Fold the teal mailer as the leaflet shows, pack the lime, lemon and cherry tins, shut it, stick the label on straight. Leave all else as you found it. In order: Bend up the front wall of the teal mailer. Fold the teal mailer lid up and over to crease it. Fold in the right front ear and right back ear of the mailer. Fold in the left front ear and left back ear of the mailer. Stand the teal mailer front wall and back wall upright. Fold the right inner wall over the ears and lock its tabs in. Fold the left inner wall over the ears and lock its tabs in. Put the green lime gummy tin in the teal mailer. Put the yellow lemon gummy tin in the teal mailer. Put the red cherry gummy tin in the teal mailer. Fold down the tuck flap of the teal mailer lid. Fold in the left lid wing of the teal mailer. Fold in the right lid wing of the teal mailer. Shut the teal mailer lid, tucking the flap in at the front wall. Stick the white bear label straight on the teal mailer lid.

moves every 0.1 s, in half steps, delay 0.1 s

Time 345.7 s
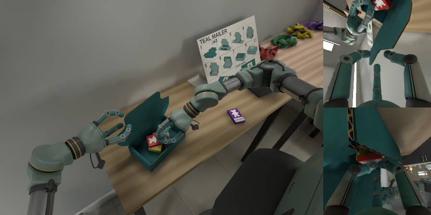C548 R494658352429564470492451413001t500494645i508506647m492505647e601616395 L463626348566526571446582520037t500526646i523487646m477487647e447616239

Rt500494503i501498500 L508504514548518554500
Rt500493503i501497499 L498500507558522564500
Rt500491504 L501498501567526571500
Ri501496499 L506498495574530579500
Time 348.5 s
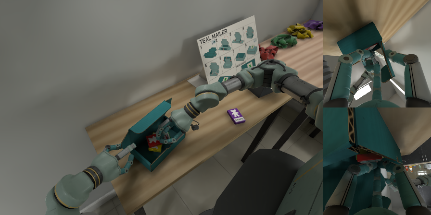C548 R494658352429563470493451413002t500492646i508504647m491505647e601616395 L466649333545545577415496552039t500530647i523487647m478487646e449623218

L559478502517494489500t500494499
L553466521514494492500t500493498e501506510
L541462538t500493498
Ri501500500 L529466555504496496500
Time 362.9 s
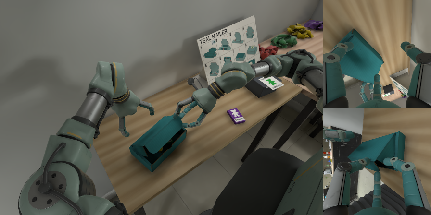C548 R514642362427565478565576504037t500473647i522513646m477514647e624608396 L470636362510597521432491573120t500568647i558466647m441466647e456584276

Rt500503499 L519606567
Rt500504499m501499500 L525616553493494498500
L528620545
R494500497501510483500t500504498 L529602528
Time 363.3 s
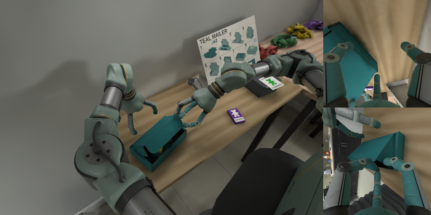C548 R514642362427564478565576504037t500473647i522513646m477514647e624608396 L472652373512599512427501569120t500568647i558466647m441466647e468591293

R487502498503522462500 L528576507
R480504499503536442500 L521542494
R476506498506544431500m500499500 L512520489
R475510496509548431500e342416498
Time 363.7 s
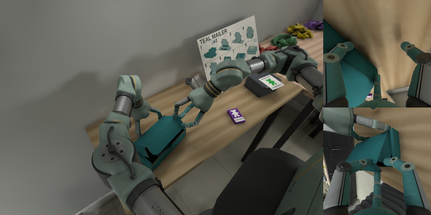C548 R513643363438577486578562497035t500475645i522513646m477514647e616605397 L476664375512599512427500568119t500568647i558466647m441468647e472599297

R478512494512548434500t500501500e346418488
R489516491518540458500e384442485 Lm501497500
R502524487524528485500t500500501
R510530485529516511500m500498500
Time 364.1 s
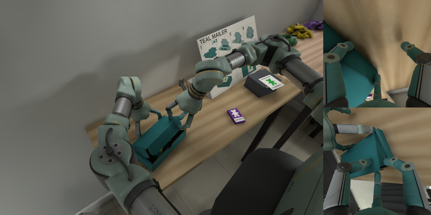C548 R510645363464593502591536479036t500475646i522513646m477515647e594593397 L476664375512598512427501568119t500568647i559467647m441468647e472600297

R513536482532512522500t500500501 Lm501496500
R513534485525504526500m500497499 Li501499500
R512532486512494524500t500499500
R510524490504488519500m500497499 Li500498500m500495500
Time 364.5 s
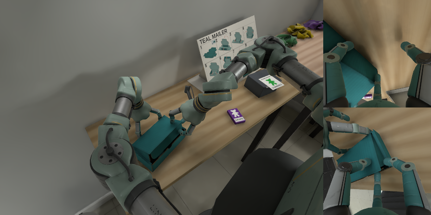C548 R512650361455588518586548481036t500474647i522513646m477515647e590594396 L477664375512598512427500568119t500568647i559467647m441468647e472600297

hold
Rm501496499 Lm501495500
hold
Li500498499
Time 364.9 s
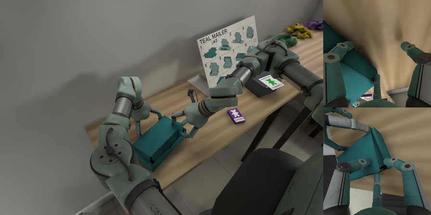C548 R513653361449585517583553485038t500473647i522513646m476514646e595598397 L477664375512598512427500568120t500568647i559466647m441466647e472600297

Rm503497500 Lm501496499
Rt500501500 Lm501496499
hold
Rt500502500m503497499
R497498497497500500500
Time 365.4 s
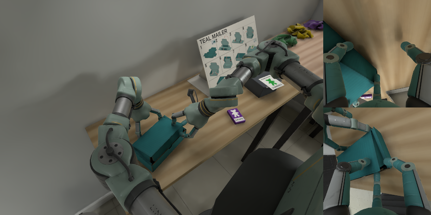C548 R513653361449585516584553485038t500473647i522513646m476513647e595599397 L477664375512598513427500568120t500568647i559466646m442466647e472600297

R503498497486500485500m504497499 Li500499500
R509496497471500469500 Lm500496499
R513496499457500455500
R517500501451500448500m502498499
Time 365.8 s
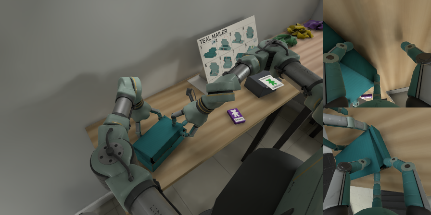C548 R514653361457590510588544481036t500473647i522513646m478512647e595598397 L477664375512598512427500568120t500568647i559465646m442466646e472600297

R517504501449500449500m499500500 Li500501500
R516508502452500452500m498502500 Lm500498500
R511512500463500464500
R507518499474500472500 Lm499500501
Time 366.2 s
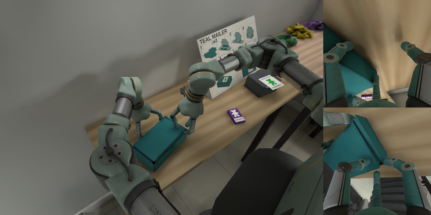C548 R517654361482597485596513474036t500473647i522513646m478512646e593596397 L477665375512599512427500568121t500568647i559466646m441463646e472600297

R504522496485500484500t500503499 Lm500501501
R504522496 Lm500502501
R503518497 L497490500m500503500
R503508497 L493480504
